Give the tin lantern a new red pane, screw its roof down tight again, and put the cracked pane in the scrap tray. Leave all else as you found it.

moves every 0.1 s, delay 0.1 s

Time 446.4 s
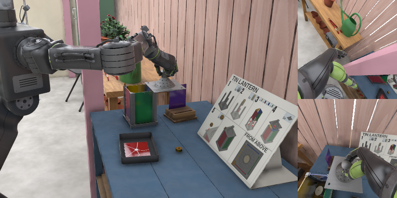C520 R514590580494584554599500510019t515529624i524562625m506564625r490542556l478541551e478550474 L373574663579546459475464410096t515512623i521394624m504394625r487393622l472396602e287603637

R456505541499499500500
R459506538
R464504533500499500500e511492541
R472504525e507493535
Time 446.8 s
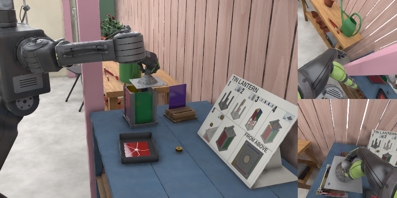C520 R496592597494585552599500511019t515529624i524562625m506564625r490542556l478542551e485546491 L373574663579546459475464410096t515512623i521394624m504394625r487393622l472396602e287604637

R481506516500499500500
R490506507
hold
hold
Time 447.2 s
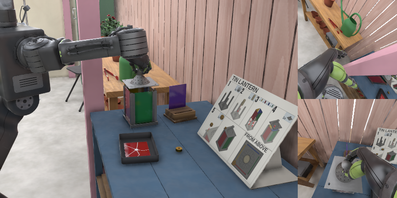C520 R489595604494585552599500512019t515529624i524562625m506564625r490542556l478542551e487545502 L372574663579546459475463410096t515512623i521394624m504394625r487393622l472396602e287604637

R500498498500500500500
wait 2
R500499499
R499501499500499500500
R499503500499499501500
